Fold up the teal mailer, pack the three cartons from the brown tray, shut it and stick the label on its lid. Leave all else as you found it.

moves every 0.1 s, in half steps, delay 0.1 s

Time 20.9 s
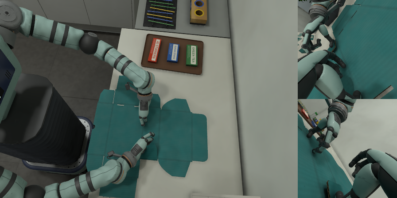C566 R507728302553576537550437560038t509505595i512574596m505537562e405705246 L501736332510599499501501600038t513495595i513426596m505464562e441686398

Lt500497500
Rt502500500
Rt502500500 Lt500497501
R500484500498500501500t502500500 L499496503i499502501
R497460499495498503500t502500500 L498468510
R487454502490490507500t502500500 L491452531498498501500t500499500i500501500
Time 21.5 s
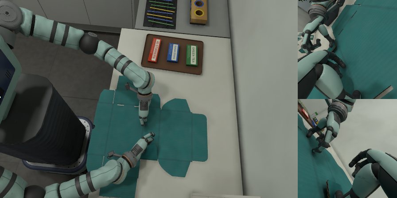C566 R507726301552577536550438560038t511505595i512574596m505537562e407702243 L501735333510599500501500600036t513493596i512427596m505464562e441686400

R470468511483484511500 L477462561495498503500t500501500i501499500
R457484517477480512500 L468480583494500505500t500502499
R455494518475478513500 L465492594495500507500i501499500
R457500517476478514500 L465498594495500507500
R459502516477478516500 L467500593495500507500t500501500
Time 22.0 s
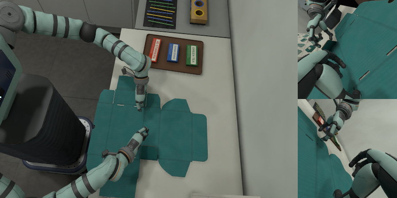C566 R498721304538588528544456578038t513505595i512574596m505537562e410692235 L494728352507600496500504600037t513494595i513426596m505464562e434688422

R459502516477478516500 L467500593495500507500
R457500517478478514500 L464500592495502507500
R456500516476478514500 L467498589495502507500
R457500517476478514500 L470498578495500507500
R457504517476478514500 L479500556
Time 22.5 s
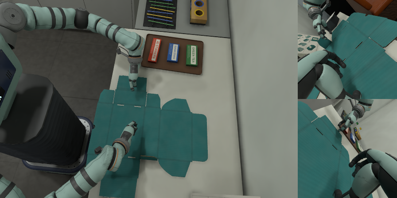C566 R486723308521597513531481593038t513505595i512574596m505537562e416684235 L486729377501600490500510600037t513495595i513426596m505464562e423688439

R459510516476478514500 L489498523
R467522510481482512500 L496498505
R480538506490490507500
R490536503
hold
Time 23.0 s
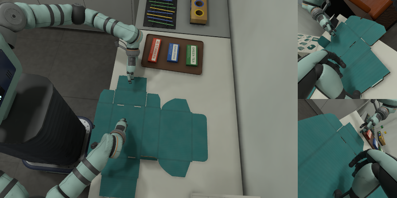C566 R478730311511599499517499598038t513505595i512574596m505537562e419684238 L484729382500599490500510599037t513495595i513426596m505464562e421687441

R497500499
hold
hold
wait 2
L498498496
R496496497
